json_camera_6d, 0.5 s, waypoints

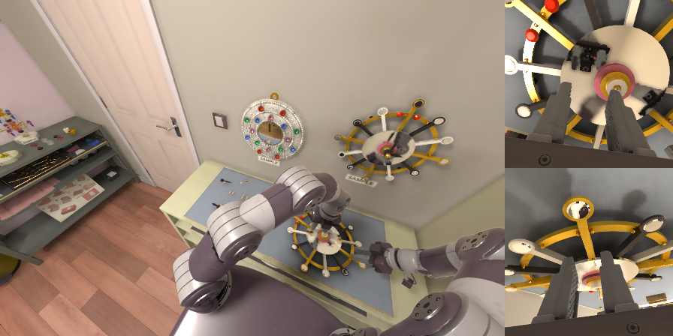R 422 348 680, -42 31 85, -67 52 -53, 26. L 290 258 729, 1 70 71, 97 16 -17, 38. Base. Camera 1609, 0 -71 -71
{"right": {"position": [0.422, 0.348, 0.680], "rotation": [0.610, 0.792, 0.014, -0.669, 0.525, -0.526], "gripper": 0.026}, "left": {"position": [0.290, 0.258, 0.729], "rotation": [0.231, -0.693, 0.683, 0.973, 0.160, -0.166], "gripper": 0.038}, "base": [0.000, 0.000, 0.000]}

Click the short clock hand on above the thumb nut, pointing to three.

{"right": {"position": [0.450, 0.375, 0.630], "rotation": [0.453, 0.838, -0.303, -0.843, 0.292, -0.451], "gripper": 0.026}, "left": {"position": [0.148, 0.229, 0.755], "rotation": [-0.296, -0.677, 0.674, 0.955, -0.208, 0.211], "gripper": 0.038}, "base": [0.000, 0.000, 0.000]}
